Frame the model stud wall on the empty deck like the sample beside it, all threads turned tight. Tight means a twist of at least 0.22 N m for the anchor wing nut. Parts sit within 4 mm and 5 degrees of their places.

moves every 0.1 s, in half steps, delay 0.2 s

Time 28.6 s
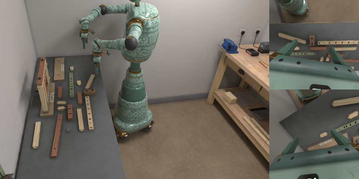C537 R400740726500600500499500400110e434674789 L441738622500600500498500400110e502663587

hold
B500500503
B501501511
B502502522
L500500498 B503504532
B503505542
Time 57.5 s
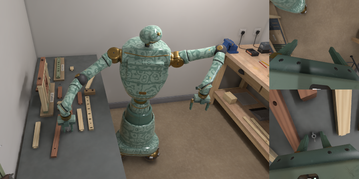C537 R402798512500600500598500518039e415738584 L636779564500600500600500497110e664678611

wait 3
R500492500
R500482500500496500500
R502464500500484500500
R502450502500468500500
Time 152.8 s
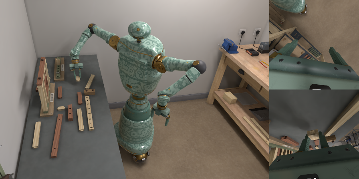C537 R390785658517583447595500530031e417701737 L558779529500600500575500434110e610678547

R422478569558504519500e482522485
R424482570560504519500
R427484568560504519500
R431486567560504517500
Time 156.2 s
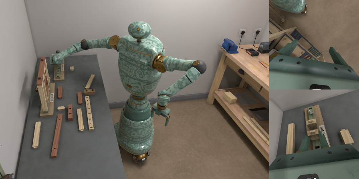C537 R335783708482565574597501523031e402729709 L558779529500600500575500434110e610678547

hold
hold
hold
R500500500500500500513
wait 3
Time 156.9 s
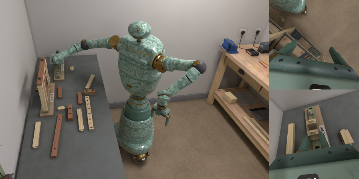C537 R335783708482565574597500524044e402729709 L558779529500600500575500434110e610678547

R500496502
R500492500
R502480500496500499500
R504464499488500498500
R508448499476500496512
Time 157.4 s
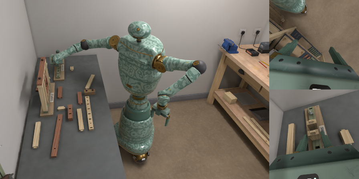C537 R335782708482565574597500524044e402729709 L558779529500600500575500434110e610678547

R518438501461500491500
R528436503448500486500
R536442504442500483500
R542454506442500483500
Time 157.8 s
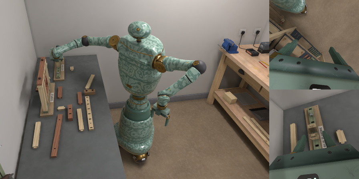C537 R337772708484577561597501524056e404721717 L558779529500600500575500434110e610678547

R551472509442500485500
R557490510440500485500
R559506513440500485500
R557524512440500485500
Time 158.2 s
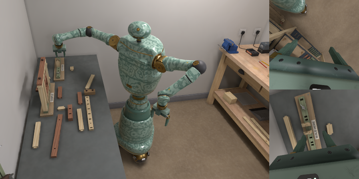C537 R346763709494597524597501524056e412704732 L558779529500600500575500434110e610678547

R551542509440500483500
R543552508442500483500
R535560506448502486500
R528560505459502490500e503540509
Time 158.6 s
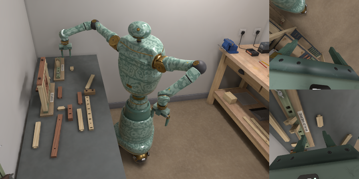C537 R358768711505598481597500524056e422694741 L558779529500600500575500434110e610678547

R520548504476500496500e503540509
R513532504490500498500e503528507
R509518504
R506510503
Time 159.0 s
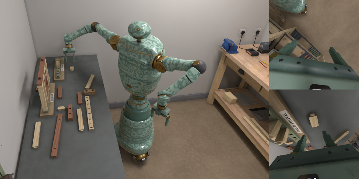C537 R364780712511587452597501524056e424701743 L558779529500600500575500434110e610678547

hold
R502502500
hold
hold
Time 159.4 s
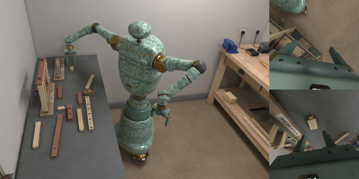C537 R365782713511587451597501523056e424702744 L558779529500600500575500434110e610678547

R512492512496498497500
R522486522492498497500
R514490523491498494500
R499496514487496492500
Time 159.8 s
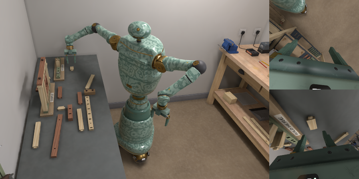C537 R366782714512586451597500524056e425702744 L558779529500600500575500434110e610678547

R492500509485496491500
R491506504487496492500
R489520492489496492500
R486536477494498497500e478556474
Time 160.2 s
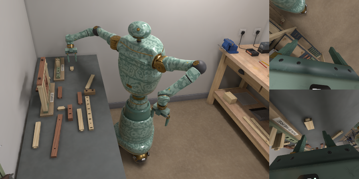C537 R367781718517581444597498526056e426712746 L558779529500600500575500434110e610678547

R491552472511502508500e510538500
R500560480524508515500e533522520
R504548491520506514500e525510517
R500534498511504508500e509508504
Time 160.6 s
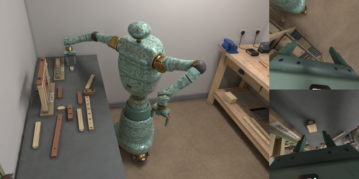C537 R365788714519580443596496527056e424723742 L558779529500600500575500434110e610678547

R498522500
R498510500502500502460
R500504500500500502460
R502500500500500500460
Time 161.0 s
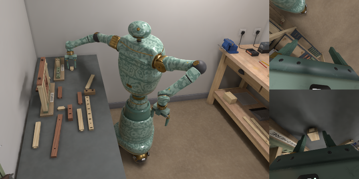C537 R365797713512586451597500524056e427725744 L558779529500600500575500434110e610677547

R500498500500500500469
hold
hold
hold
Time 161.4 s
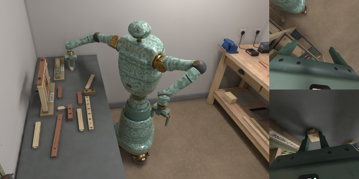C537 R365797713512586451597501524031e427725744 L558779529500600500575500434110e610678547

R502492500
R502484500
R504468501504500501500
R512452502510500502500
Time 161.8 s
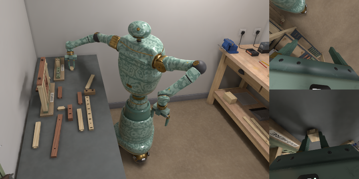C537 R365796713511586451597501524031e427725744 L558779529500600500575500434110e610678547

R530434505524500504500
R543422510539500509500e552470540
R545418510551498511500e543466532
R538422505555498512500e523458516
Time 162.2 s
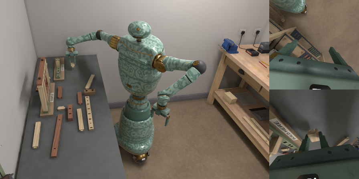C537 R369785714509592462597500523031e433721749 L558779529500600500575500434110e610678547

R514428492557500512500e483452495
R487438479557500512500e448454474
R463454471559500513500e420464451
R443472469559500513500
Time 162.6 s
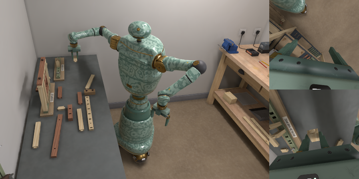C537 R375768714499600502597501524031e438712753 L558779529500600500575500434110e610678547

R432490471558500515500
R427500475558498515500
R425512476558498515500
R423520478556500514500
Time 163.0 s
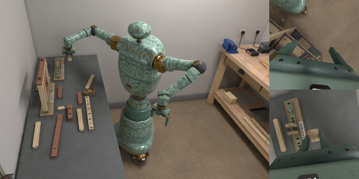C537 R362763707490589544597500523031e419707740 L558779529500600500575500434110e610677547

R419528477554498514500
R419534477550498513500e449536379
R436538482537498511500
R458536486523498508500
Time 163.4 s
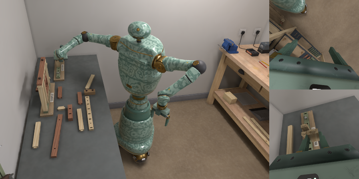C537 R346769702483563576597499523031e403713717 L558779529500600500575500434110e610677547

R478532496511498504500
R492524501
R498514502
R500508500
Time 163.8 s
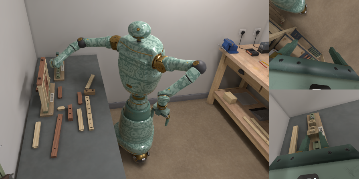C537 R337776700480550584597500523031e398720699 L558779529500600500575500434110e610678547

R500504502
R502502502
hold
hold
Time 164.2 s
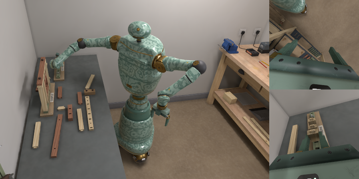C537 R337778700480550584597500524031e398721699 L558779529500600500575500434110e610678547

hold
R498504500498500500500
R498508500
R498510500498498500500
R500510500
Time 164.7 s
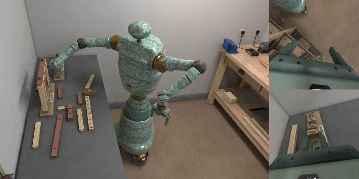C537 R337779700480551584597500523031e398721699 L558779529500600500575500434110e610678547

R500512502
R500512502
R500514500
R502512500
